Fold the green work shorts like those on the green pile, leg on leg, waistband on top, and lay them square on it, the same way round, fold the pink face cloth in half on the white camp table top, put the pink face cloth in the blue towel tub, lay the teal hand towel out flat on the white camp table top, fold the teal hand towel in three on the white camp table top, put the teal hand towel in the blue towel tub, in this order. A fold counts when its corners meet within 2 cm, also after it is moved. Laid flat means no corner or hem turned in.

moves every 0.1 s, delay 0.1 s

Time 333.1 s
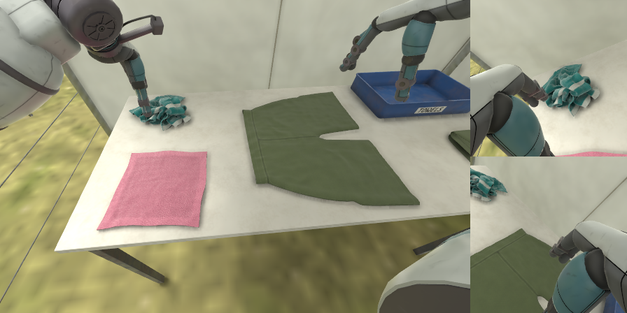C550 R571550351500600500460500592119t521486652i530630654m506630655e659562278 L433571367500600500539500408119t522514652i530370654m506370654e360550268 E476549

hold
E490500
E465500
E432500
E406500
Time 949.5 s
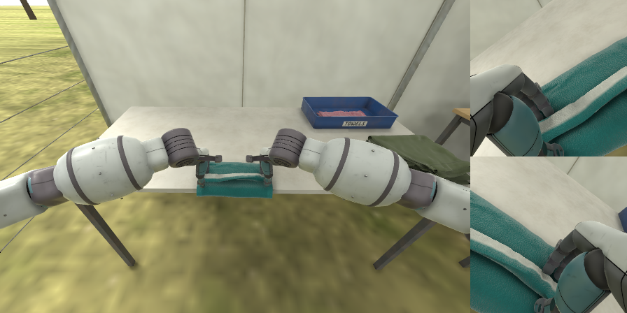C540 R525629379500600500501500600040t522529653i530588654m506591654e625579294 L466628379500600500499500400046t521475653i530409655m506408654e364575295 E500539

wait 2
Lt500498500i500502500m500502500
Lt500497500i500503500m500501500
L500500499t500499500i500501500
Lt500499500i500501500
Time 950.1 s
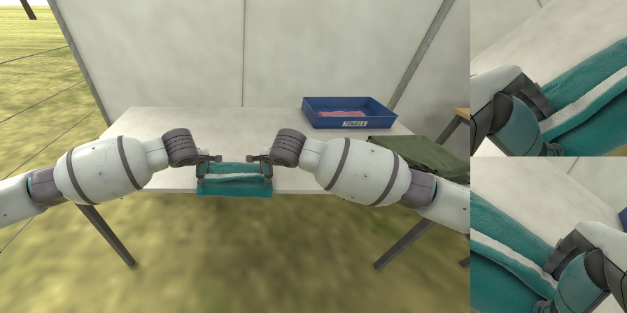C540 R525629379500600500501500600046t521525653i530592654m506591654e625579294 L466628379500600500499500400044t521474653i530410655m506410654e364575295 E500539

Lt500495499i500504499m500502500
Lt500498500i500503500
Lm500501500
Lt500493499i500505499m500503499
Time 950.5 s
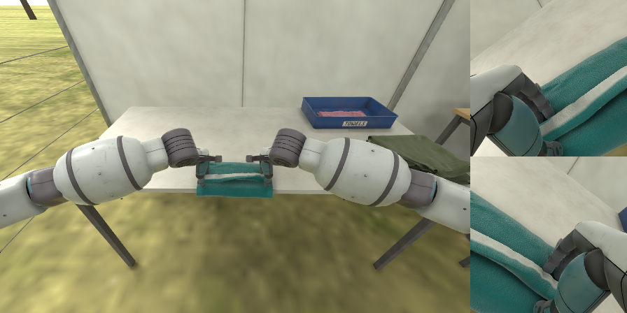C540 R525629379500600500501500600046t521525653i530592654m506591654e625579294 L466628379500600500499500400038t522470653i530413654m506411654e364575295 E500539

L500500499t500499500i500502500m500502500
Lt500498500i500502500m500504500
Lt500497500i500502500m500501500
Lt500502500i500499500m499500500
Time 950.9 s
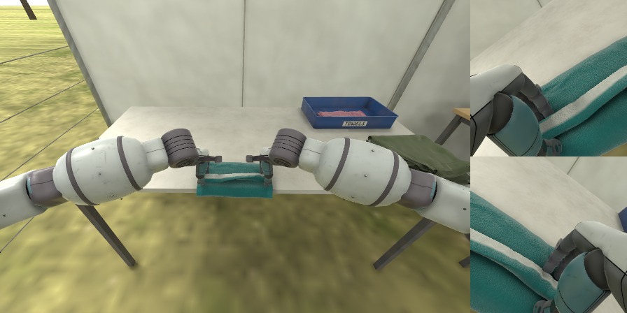C540 R525629379500600500501500600046t521525653i530592654m506591654e625579294 L466628379500600500499500400033t522468653i530416654m506413654e364575295 E500539

Lt500499500i500502500m499502500
Li500501500m499500500
L500500499t501492499i500505499m500502500
Lt500500501i500501500
Lt500499500m501500500
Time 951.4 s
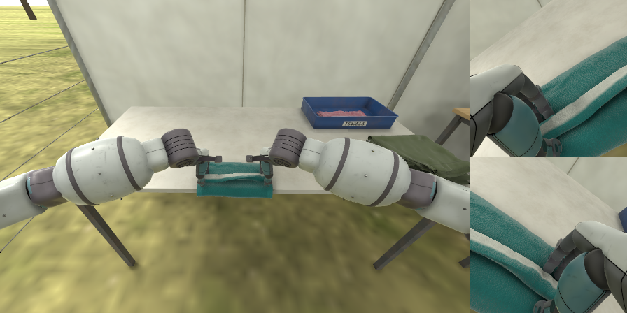C540 R525629379500600500501500600046t521525653i530592654m506591654e625579294 L466628378500600500499500400029t522466653i530418654m505415654e364575295 E500539

Lt500493498i500505499m500503499
Lt500499500i500500501m500501500
Lt499499501i500501501m500504501
Li500499501m500503501
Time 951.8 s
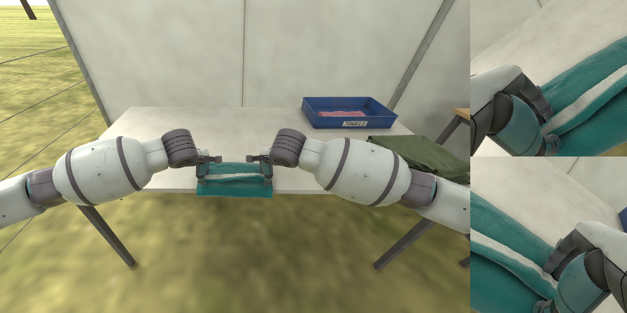C540 R525629379500600500501500600046t521525653i530592654m506591654e625579294 L466628378500600500499500400022t522462652i530421654m506417654e363575294 E500539

Lt500501500i500502499m500499500
Lt501493498i500507498m500502499
Lt500498500i500502500m500503500
Lt500497500m500501500
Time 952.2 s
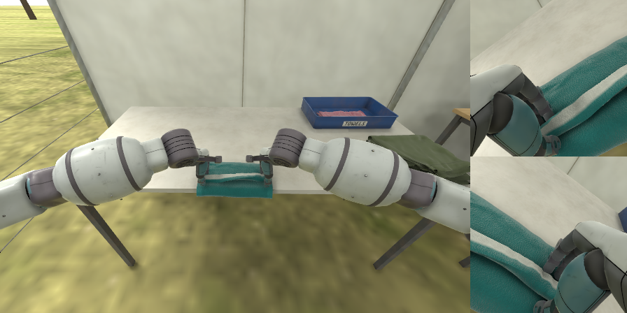C540 R525629379500600500501500600046t521525653i530592654m506591654e625579294 L466628378500600500499500400019t522460652i530424654m506419654e363575295 E500539

Lt500492498i500503499m500503499
L501500499t499500500i500501500m500501500
Lt500500501m500504500
Li500499501m500503501
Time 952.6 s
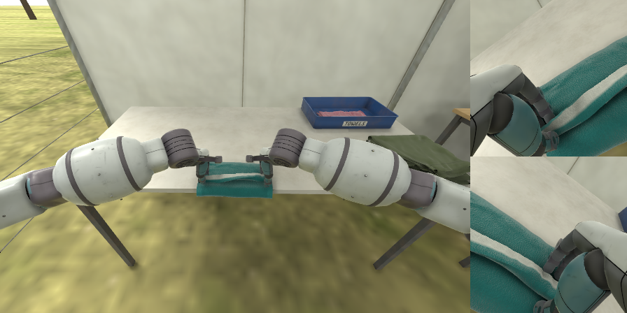C540 R525629379500600500501500600046t521525653i530592654m506591654e625579294 L466628378500600500499500400012t521457652i530426654m506422654e364575295 E500539

Lt501496499i500502499m500501499
L500499500t500499500i500499500m500500501
Lt500499500i500502500m500503500
Lt500497499i500501500m500501500
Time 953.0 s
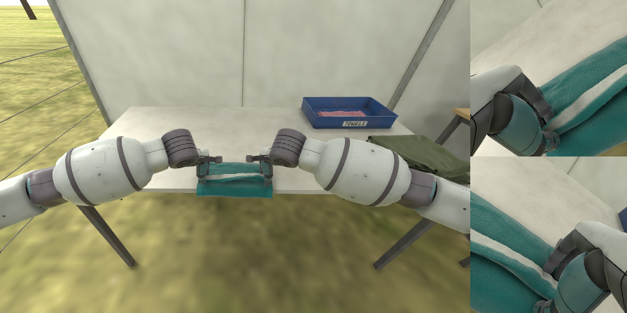C540 R525629379500600500501500600046t521525653i530592654m506591654e625579294 L466628378500600500499500400012t522457653i530425654m506424654e364575295 E500539

Lt501487496i500508498m500504498
Lt499500500i500500501m500502500
Lt500501500i500499500m500501500
Lt500496499i500503499m500502500
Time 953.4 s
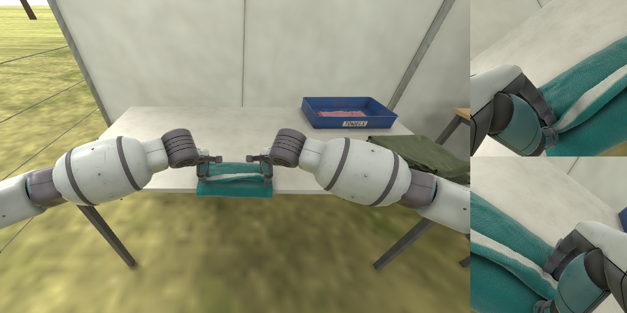C540 R525629379500600500501500600046t521525653i530592654m506591654e625579294 L466628378500600500499500400004t522452652i530428654m506427654e364575295 E500539

Lt501488496i500508497m500504498
Lt502485495i500510497m500505498
Lt502484494i500511496m500505498
Lt502483494i499512496
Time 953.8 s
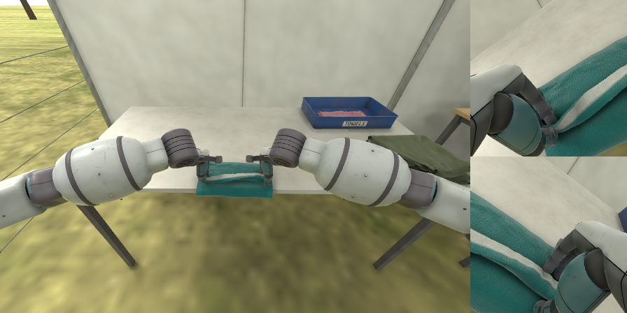C540 R525629379500600500501500600046t521525653i530592654m506591654e625579294 L466628378500600500499500400000t522450651i530430653m506431652e364575295 E500539

Lt502483493m500503499
Lt502483493i499513495
Lt502482493m501503499
hold
hold
Li500514495
Lm500504499
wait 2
L499498499502500500500t502481493i499514495
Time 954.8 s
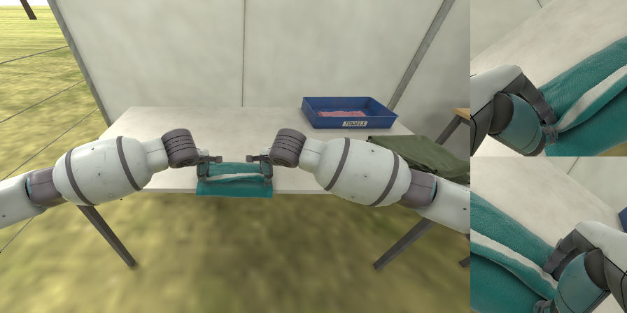C540 R525629379500600500501500600046t521525653i530592654m506591654e625579294 L466628378500600500499500400000t523449651i530430654m506433653e364575295 E500539

L499496499503500500500
L499494499504500500500
L499493500505500500500i499515494m500504498
L499493499505500500500t502480492
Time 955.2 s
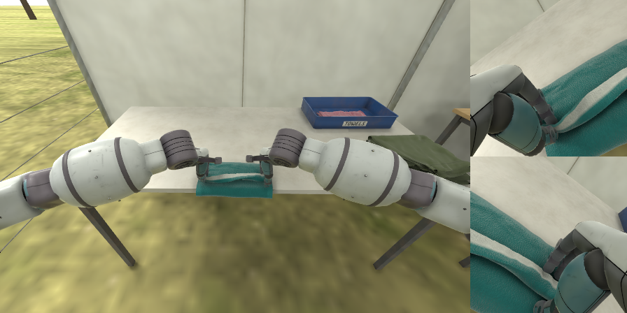C540 R525629379500600500501500600046t521525653i530592654m506591654e625579294 L465626378500600505499505400000t522449652i530430654m506433653e362575293 E500539

L499493499506500500500
L499492500506500500500
L499492500506500500500
L499492501506500500500e495497497
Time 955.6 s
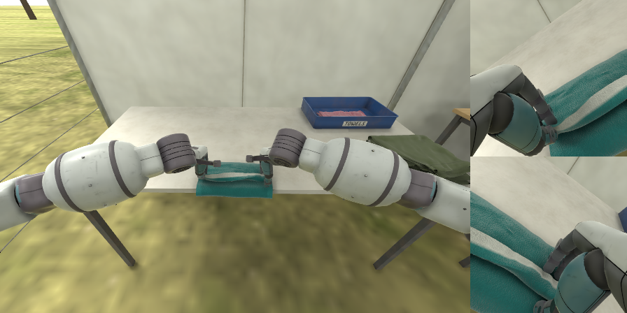C540 R525629379500600500501500600046t521525653i530592654m506591654e625579294 L465623378500599512499512401000t522448652i529430654m506433653e361575292 E500539

L500492501507500500500
L500491503507500500500
R500500500 L499492504506500500500
L499493504505500500500
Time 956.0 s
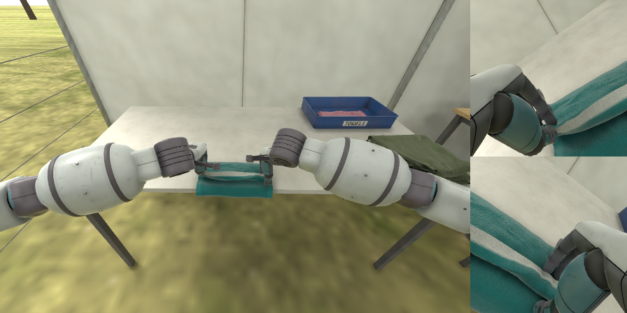C540 R525629379500600500501500600046t521525653i530592654m506591654e625578294 L465619379500598522499522402000t522448652i529430654m506433653e359575291 E500539

L500494504505500500500
L500494504505500500500
L500495503504500500500
L500497502
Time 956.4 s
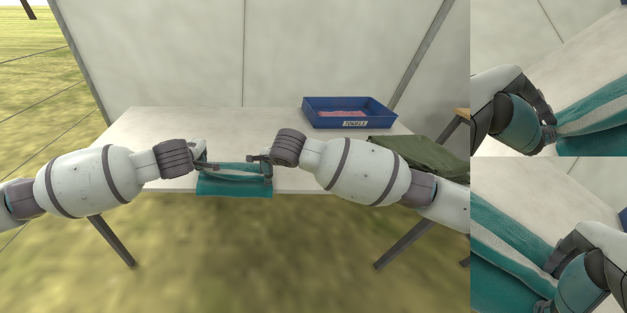C540 R525629379500600500501500600046t521525653i530592654m506591654e625578294 L465616381500596529499529404000t522448652i529430654m506433653e359575290 E500539

hold
hold
hold
R499499502500497500500
R497499505500494500500
